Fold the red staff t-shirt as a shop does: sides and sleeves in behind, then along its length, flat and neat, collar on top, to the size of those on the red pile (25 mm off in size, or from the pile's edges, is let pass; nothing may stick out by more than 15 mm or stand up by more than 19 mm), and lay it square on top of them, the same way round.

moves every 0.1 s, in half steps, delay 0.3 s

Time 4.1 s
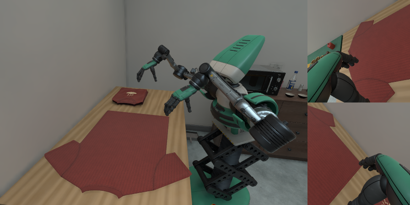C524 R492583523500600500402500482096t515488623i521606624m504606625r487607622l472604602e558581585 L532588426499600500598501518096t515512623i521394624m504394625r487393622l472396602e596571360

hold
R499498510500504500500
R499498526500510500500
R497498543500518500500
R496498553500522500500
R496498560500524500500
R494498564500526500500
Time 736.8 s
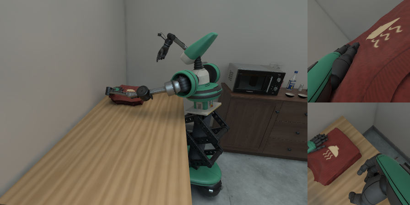C524 R513566628474573436466554576027t515518624i515576625m506543574r490540566l479539559e601559673 L421657616506589545489545411029t555396575i527356596m504348603r482355597l460376584e487614540

L500484476496502502500
L501486469
L501488466497502500500
L501492466
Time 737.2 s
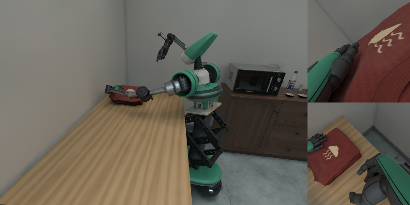C524 R513566628474573436466554576027t515518624i515576625m506543574r490540566l479539559e601559673 L421653614505590544489544411030t556396574i527356597m504347602r482355597l460376584e486614537

L501496469497500500500
L499498470
L500502473
L501504474
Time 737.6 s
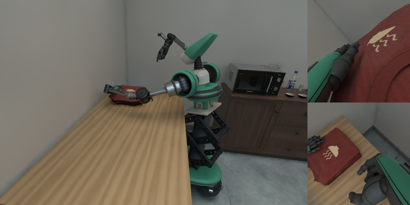C524 R513566628474573436466554576027t515518624i515576625m506543574r490540566l479539559e601559673 L420651607505590542488543410030t556397574i527356597m504347602r482355597l460376584e486614531

L500506476
L500506476
L500510479
L500510479
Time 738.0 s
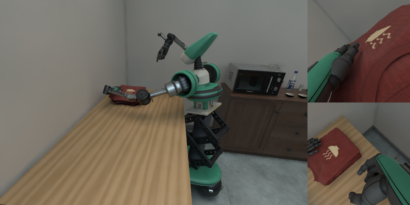C524 R513566628474573436466554576027t515518624i515576625m506543574r490540566l479539559e601559673 L420651601505591542488542410030t556397574i527356597m504347602r482355597l460376584e486615526

L500510482
L500508484
L499504492
hold
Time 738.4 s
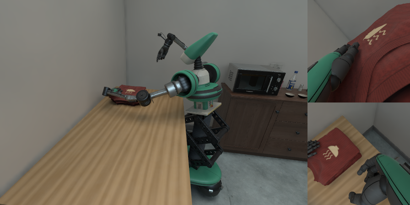C524 R513566628474573436466554576027t515518624i515576625m506543574r490540566l479539559e601559673 L420653597505591542488542410030t556397574i527356597m504347602r482355597l460376584e487616523

L500500500
hold
hold
L500502500
L500504500501502498500
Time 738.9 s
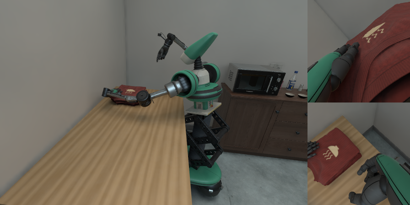C524 R513566628474573436466554576027t515518624i515576625m506543574r490540566l479539559e601559673 L420654595505591542488542410030t556397574i527356597m504347602r482355597l460376584e487617522

L500508500
L502508501
L501510498
L501510498
L500510500
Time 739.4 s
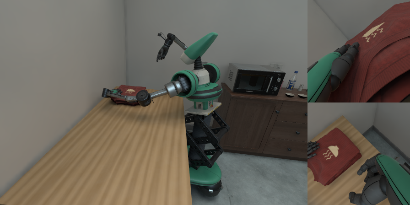C524 R513566628474573436466554576027t515518624i515576625m506543574r490540566l479539559e601559673 L420655595506590542488543410030t556397574i527356597m504347602r482355597l460376584e487617523

L500508500
L500506500
L500506500
L500508500
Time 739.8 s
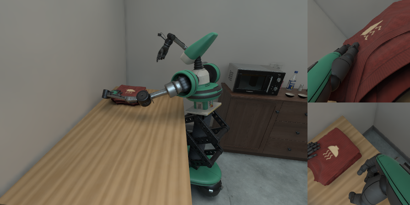C524 R513566628474573436466554576027t515518624i515576625m506543574r490540566l479539559e601559673 L420658595506590542488543410030t556397574i527356597m504347602r482355597l460376584e487617524

L500506500
L500506500
L500506500t500499500r500500501
hold
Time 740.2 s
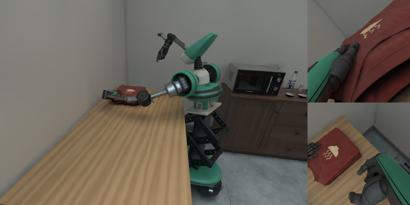C524 R513566628474573436466554576027t515518624i515576625m506543574r490540566l479539559e601559673 L420659595506590542488543410030t556397574i527356597m504347602r482355597l460376584e487617525

Lm500500501
L500502500
Lt499500501i499501501r500501501
hold
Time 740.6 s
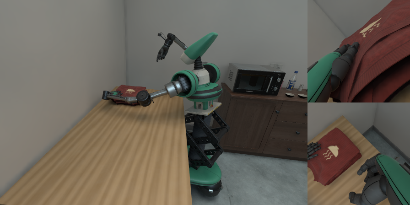C524 R513566628474573436466554576027t515518624i515576625m506543574r490540566l479539559e601559673 L420660595506590543488543411030t556396574i527356596m505346601r482354597l460376584e487618525

hold
L500504500t501501501r500501500
L500508500
L500508500t501501500m500501500
L500508500i500502502m500501500
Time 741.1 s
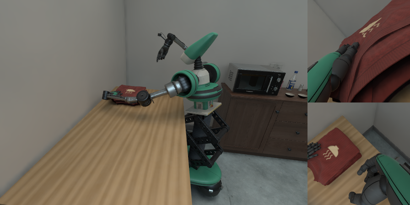C524 R513566628474573436466554576027t515518624i515576625m506543574r490540566l479539559e601559673 L420660595506590543488543411030t556396574i526356596m504346601r482355597l460376584e487618525

L500510500t499500500m500501500
Lm499501499
L500512500m499501499
Lm499501498
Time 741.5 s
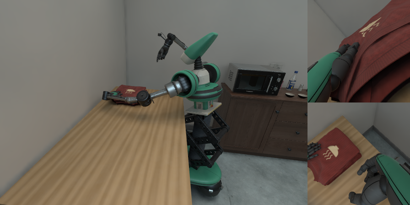C524 R513566628474573436465554576027t515518624i515576625m506543574r490540566l479539559e601559673 L420660595506590543488543411030t556396574i526356596m504346602r482355597l460376584e487618525

L500512500m500500497
L500512500i500502503m500500496r500500501
L498512499
Li500503504m500498497r500501502
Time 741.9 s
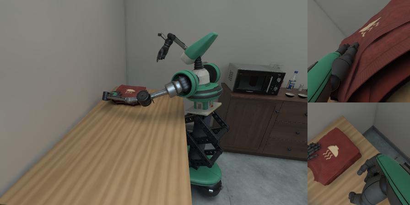C524 R513566628474573436465554576027t515518624i515576625m506543574r490540566l479539559e601559673 L420661595506590544488544411030t555396574i527356596m504345601r482355597l460376584e487618526

L500512500m500501502
Lt501501501m500502504
L500514500i500504505m500503506r500502502
Lm500502505
